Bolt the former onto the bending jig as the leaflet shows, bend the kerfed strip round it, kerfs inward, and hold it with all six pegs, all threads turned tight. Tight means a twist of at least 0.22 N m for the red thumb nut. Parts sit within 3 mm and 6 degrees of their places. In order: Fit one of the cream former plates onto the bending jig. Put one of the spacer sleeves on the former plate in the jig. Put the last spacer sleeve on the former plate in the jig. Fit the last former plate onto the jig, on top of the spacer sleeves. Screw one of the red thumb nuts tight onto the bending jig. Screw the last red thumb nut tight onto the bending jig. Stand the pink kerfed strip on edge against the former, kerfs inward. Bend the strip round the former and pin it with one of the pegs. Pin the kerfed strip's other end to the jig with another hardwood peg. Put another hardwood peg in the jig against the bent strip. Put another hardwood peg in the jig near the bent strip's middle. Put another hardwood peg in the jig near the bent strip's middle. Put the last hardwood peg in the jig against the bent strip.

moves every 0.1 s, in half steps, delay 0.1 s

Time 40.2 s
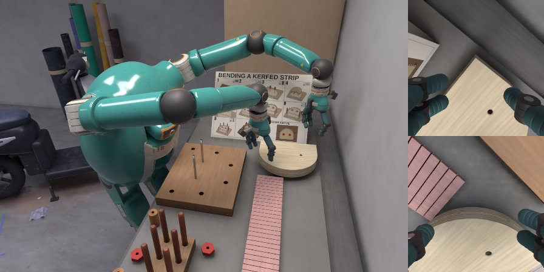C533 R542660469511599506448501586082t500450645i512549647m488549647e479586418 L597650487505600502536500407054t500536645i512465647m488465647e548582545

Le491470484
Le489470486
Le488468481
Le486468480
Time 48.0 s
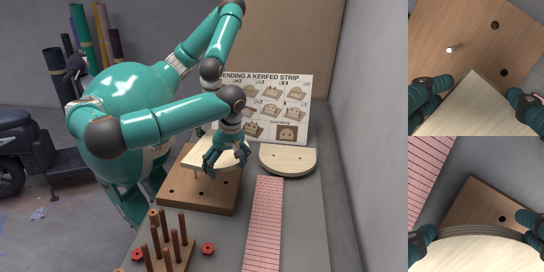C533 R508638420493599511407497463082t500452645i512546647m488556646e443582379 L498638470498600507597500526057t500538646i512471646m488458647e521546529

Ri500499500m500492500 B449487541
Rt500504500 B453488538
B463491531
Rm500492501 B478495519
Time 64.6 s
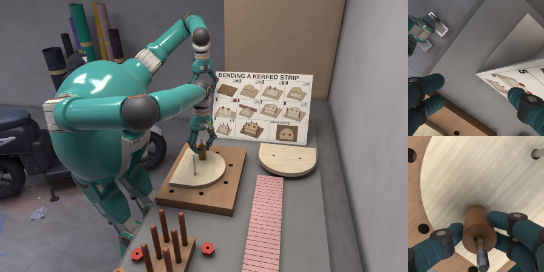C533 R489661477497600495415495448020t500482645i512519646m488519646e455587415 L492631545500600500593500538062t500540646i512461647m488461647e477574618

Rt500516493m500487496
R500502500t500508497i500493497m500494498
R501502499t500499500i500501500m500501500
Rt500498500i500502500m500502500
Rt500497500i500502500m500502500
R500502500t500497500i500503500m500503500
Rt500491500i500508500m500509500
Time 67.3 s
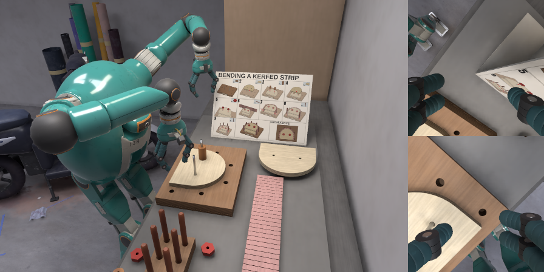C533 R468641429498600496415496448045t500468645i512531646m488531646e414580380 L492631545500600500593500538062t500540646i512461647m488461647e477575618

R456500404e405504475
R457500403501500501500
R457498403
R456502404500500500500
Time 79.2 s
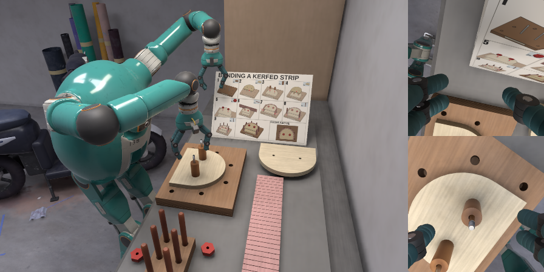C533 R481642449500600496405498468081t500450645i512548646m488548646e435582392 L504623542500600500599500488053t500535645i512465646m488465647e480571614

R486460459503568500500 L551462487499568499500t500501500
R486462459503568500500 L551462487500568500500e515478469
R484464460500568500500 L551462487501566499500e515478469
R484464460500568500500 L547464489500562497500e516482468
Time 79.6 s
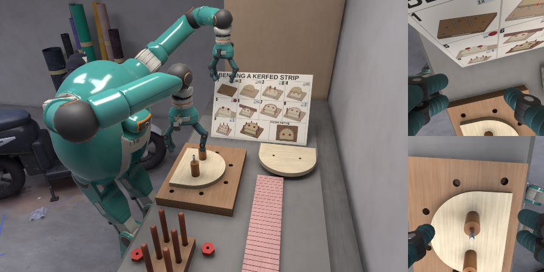C533 R478633440499600498402499519081t500450645i512549646m488548646e427577388 L515614539499600500581500441054t500536645i512465647m488465646e484567608

R484462460500566500500 L541470491500554500500
R484468463500562500500 L531478492500542500500
R488470467501556499500 L523484495499530499500
R491476476501542499500 L511492497
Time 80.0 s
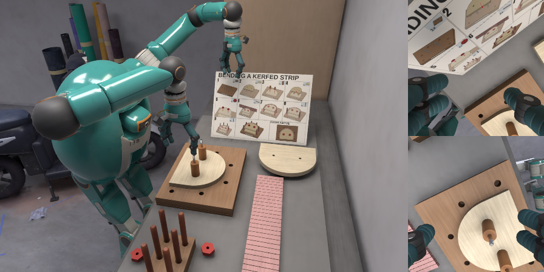C533 R475625431499600498423500563081t500450645i512549646m488548646e418573385 L523608537500600500554500416054t500536645i512465647m488465646e487564602

R493484481500528500500 L503498500501504499500
R497492491499514501500
hold
R500500500500500500500
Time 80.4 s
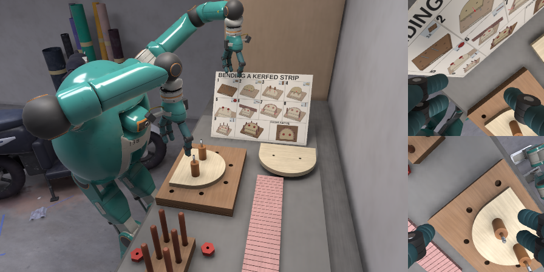C533 R474622428499600498436501577081t500450645i512549646m488548646e414572383 L524608537500600500551500414054t500536645i512465647m488465646e488564601

hold
B501500499
B508504493
B521511483
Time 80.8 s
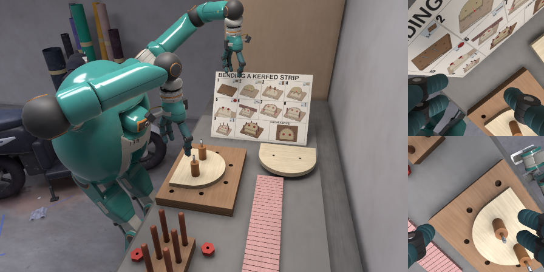C533 R473622427499600498436501577081t500450645i512549646m488548646e414572383 L524607537500600500551500414054t500536645i512465647m488465646e488564601

B534517472
B544521465
B548523462
B545522464
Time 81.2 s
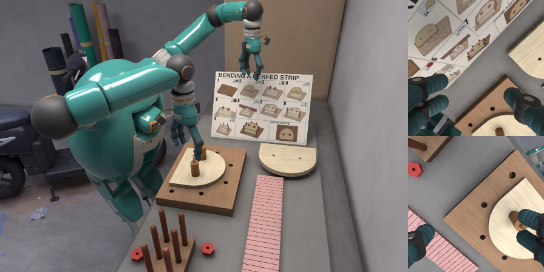C533 R484622421499600498443501582081t500450645i512549646m488548646e419572382 L544608526500600500543500410054t500536645i512465647m488465646e509564594

B537518470
L494498500 B524511480
B510504492
hold
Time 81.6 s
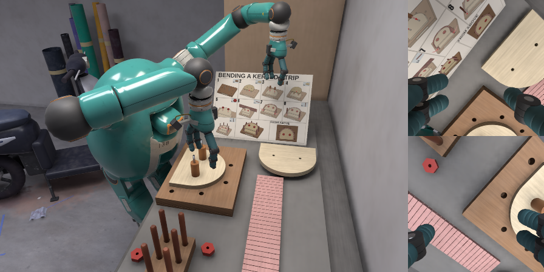C533 R493622414498600498450500586081t500450645i512549646m488548646e426572381 L562608513500600500535500406054t500536645i512465647m488465646e535564583

R491498503
hold
hold
hold
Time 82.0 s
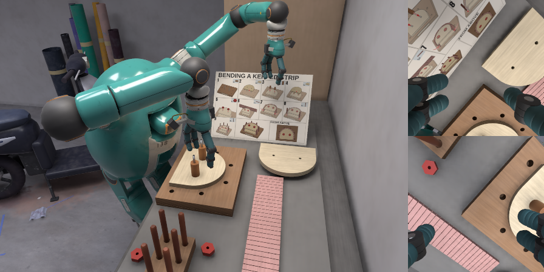C533 R491622415499600498449501586081t500450645i512549646m488548646e426571381 L560608514500600500536500407054t500536645i512465647m488465646e535564583

hold
hold
hold
hold
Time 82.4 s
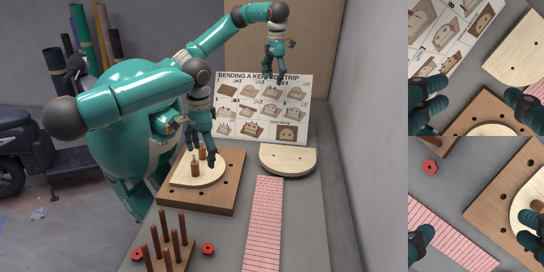C533 R492622414499600498449501586081t500450645i512549646m488548646e426572381 L560608514500600500536500407054t500536645i512465647m488465646e535564583

R512510513 L512516492
R527522529501500499500 L524534485
R543534542503500497500 L539552477501500499500
R552542552502500496500 L546564470
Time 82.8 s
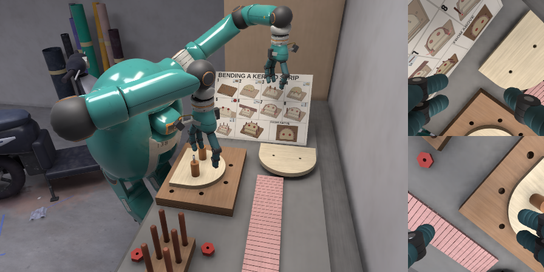C533 R496625419499600499449500586081t500450645i512549646m488548646e429572381 L564613511500600500536500407054t500536645i512465647m488465646e536564581

R556548560502500496500 L552572465500500497500
R560550564503500494500 L555574465
R562550565503500494500 L558576465e523516454
R562550565503500494500 L558578465500500497500
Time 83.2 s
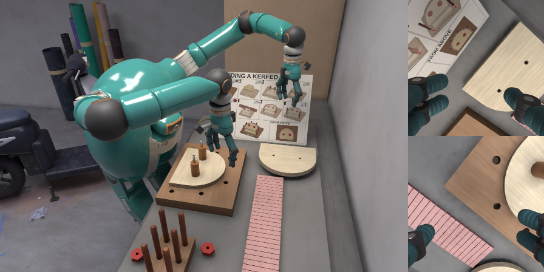C533 R508636432502600501449500586081t500450645i512549646m488548646e444576386 L575629504501600501536500407054t500536645i512465647m488465646e542568572

R563550564503500494500e568522540 L556578463
R563550564503500494500e565520546 L556578463500500497500
R562550565503500494500 L556576463500500497500
R560552564503500494500 L555576465500500497500
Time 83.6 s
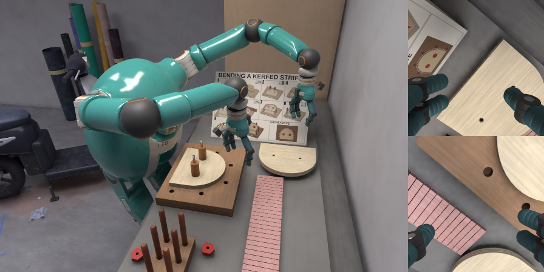C533 R522647447505600503449500586081t500450645i512549646m488548646e460581395 L588646496502600501536501407054t500536645i512465647m488465646e547573560

R560552564503500494500 L550570469500500497500
R562548563503500494500 L545560472499500496500
R556544560503500494500 L533544477
R547540552502500496500 L522532485
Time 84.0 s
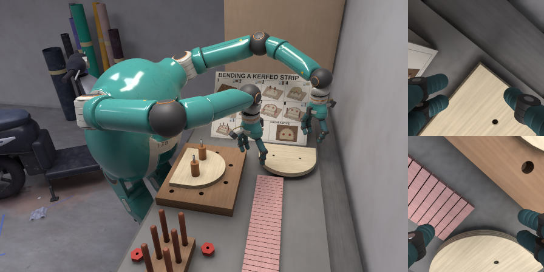C533 R535658462508600505449500586081t500450645i512549646m488548646e473589407 L599661489504600502535500407054t500536645i512465647m488465646e551584547

R536530538502500496500 L510516493
R525520526502500496500 L503504497
R512510513
R504504504
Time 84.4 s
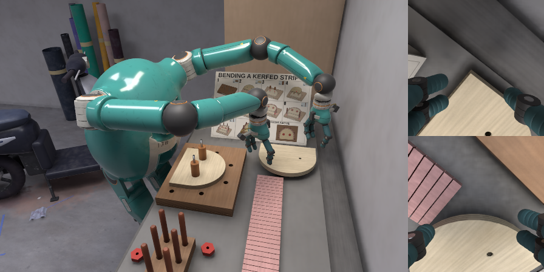C533 R542664470510599506449500586081t500450645i512549646m488548646e479594417 L601664488504600501535500406054t500536645i512465647m488465646e552587543

hold
hold
hold
R503514503 L497516503
R504530507 L494532503
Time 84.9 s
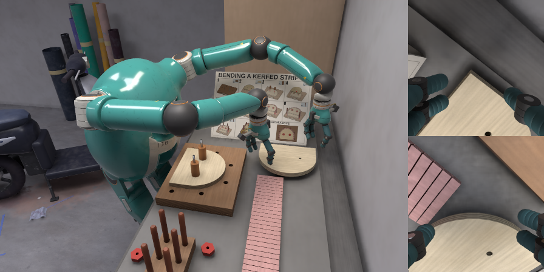C533 R543665470511599506449500586081t500450645i512549646m488548646e480594417 L601664488505600501536499407054t500536645i512465647m488465646e552587543

R503544509 L494544503503500500500
R501546504 L496544501
R500540500 L499540501
R500528500 L499528501
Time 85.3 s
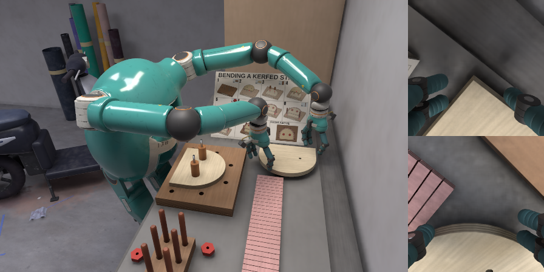C533 R543674471511599506449500586081t500450645i512549646m488548646e481599419 L600673488504600502536501407054t500536645i512465647m488465646e553591543

R500514500 L500516500
hold
hold
L499498499
hold
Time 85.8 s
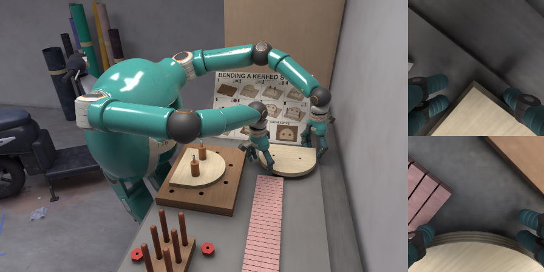C533 R543677471511599506449500586081t500450645i512549646m488548646e481601419 L600676488505600502536500407054t500536645i512465647m488465646e553593542

hold
hold
R500502500
hold
hold
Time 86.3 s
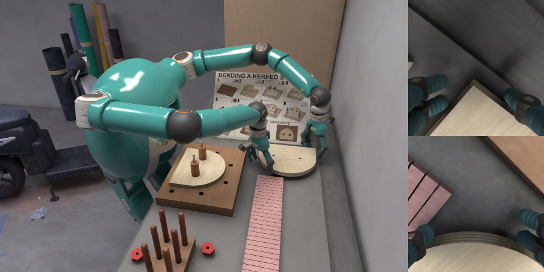C533 R543677471511599506449500586081t500450645i512549646m488548646e481601419 L600676488505600502536500407054t500536645i512465647m488465646e553593542

hold
R503498506499504499500 L496502498
R505498509499508499500 L492502497497500500500
R507498507 L492500497
R508500506 L492500497
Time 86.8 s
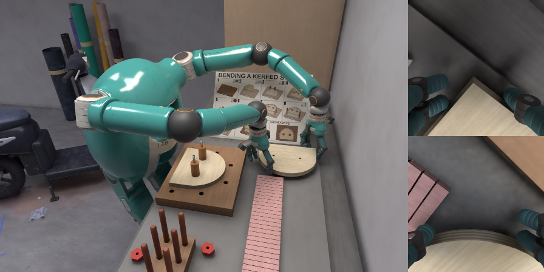C533 R544677472512599506452501588081t500450645i512549646m488548646e481601420 L599676488505600502536500407054t500536645i512465647m488465646e553593543

R513500505 L487500495
R517500506 L483500494
R521498508 L479500492
R524498508 L475502491t500496500i500502500m500503500
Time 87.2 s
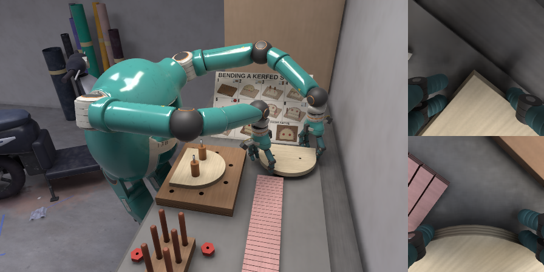C533 R545677473511599505453501588083t500450645i512549646m488551646e482602422 L597676487506600501536499407058t500539646i512465647m488463647e553592544

Rm500495501 Lt500490499i500505500m500507500
R517496506m500492501 L476504489t500484498i500508499m500512499
Rt500500501m500490502 Lt500477495i500512497m500518497
Rm500488502
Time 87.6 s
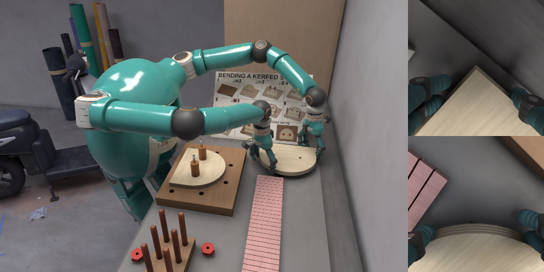C533 R546677473510599505453500588085t500450645i512549646m488556646e483602424 L597676488507600501538499407060t500541646i512469646m488460647e553591544

R515494505t500502500i500497500m500494501 L478502488t500481496i500504499m500516497
R515482505t500506500i500494500m500492501 L478490488t500484498i500499501m500515498
R515468505t500510500i500492500m500489501 L476474489t500486498i500497501m500513498
R514446503502498496500 L475454488498504504500t500488499i500497501m500513499
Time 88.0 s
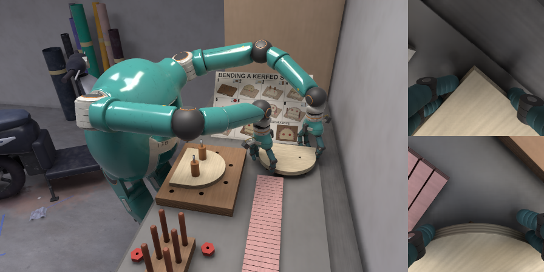C533 R546677473510599505452500588083t500451646i512546646m488558646e483602424 L597675488506600502538499407055t500539645i512475645m488459647e553591545

R511432500502494496500t500506500m500488502 L471440489498500504500t500489499m500512499e493462507
R506420492502486496500t500504500i500500501m500488502 L462428492498492504500i500498501e488450514
R500412483502480496500t500502500i500502501m500489502 L451422494498484504500i500498500
R496408479503474494500t500500499i500503500m500490501 L444418496498480504500
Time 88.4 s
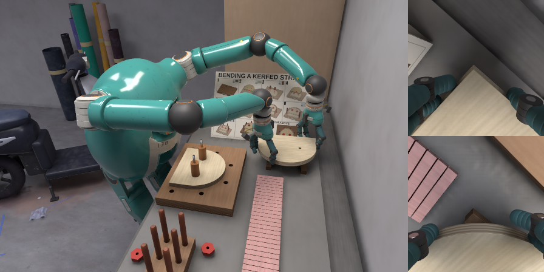C533 R545665471509599505449501586079t500454646i512541646m488560646e482595422 L595663488507600502542499409057t500539646i512472646m488458647e551583547

R494412476504470496500t500499500i500503500m500491501 L438418495498478504500
R491418476503470497500t500498500i500503500 L432424492500476506500
R488426476503470497500 L430432490500474506500t500488498i500501500m500514499
R485440473503468497500t500499500 L425446488498474504500
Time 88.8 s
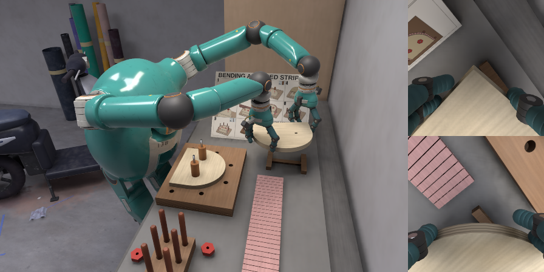C533 R541647464508599507433500574082t500453645i512544647m488560646e477587414 L586646490506600503559499419058t500539646i512471646m488458647e548573554

R481456474503468497500t500502500i500499500m500490501 L420458485497476503500
R475470474503470497500t500503500i500498500m500489501 L416472481497476503500i500501500e483466505
R472482474503470497500t500504500i500497500m500488501 L412484476497474503500e484470501
R471490475504468496500 L409492473497474503500
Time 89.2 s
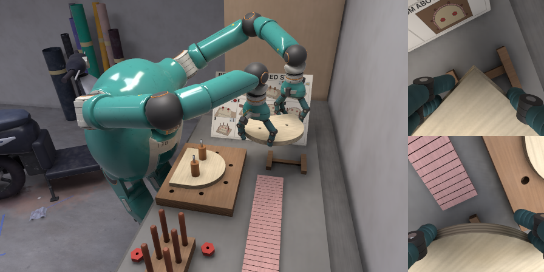C533 R535638455505600508418500558082t500453645i512544647m488560646e470583406 L572637490505600504575499434057t500539646i512472646m488458647e544566557

R471494475504468496500t500504500 L409494473496476504500
R474494478504468499500 L410492472496474504500
R475494482504468499500t500502500i500501500m500489501 L413494472497474503500
R478494485504468499500e479498481 L417494471496474501500t500489498i500499500m500513498
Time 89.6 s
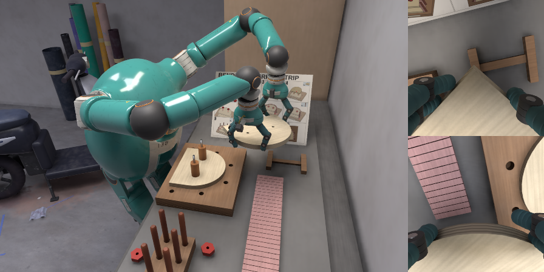C533 R527637446504599510408499539081t500453645i512543647m488560646e463584397 L555637488503600506588500452057t500539646i512472646m488458647e542562558

R481496488504468499500t500501500i500502500m500490501 L420494471496474501500
R482496490504468499500 L422494470496474501500
R482496492504468499500m500491501 L423496468496474501500e484474468
R483496494504466499500t500501500 L425494467496474501500
